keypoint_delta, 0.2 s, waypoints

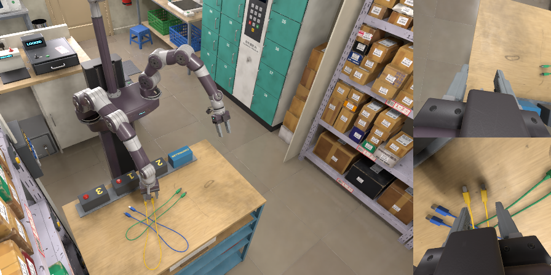R -229 1291 847, 0 100 1, 95 0 31, 50. L 163 1099 1167, 29 87 -40, -80 -1 -60, 50. Base. Camera 1358, 4 70 71, 100 -5 0

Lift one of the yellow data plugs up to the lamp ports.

R499512515524500509475500492 L500500500 B500500500
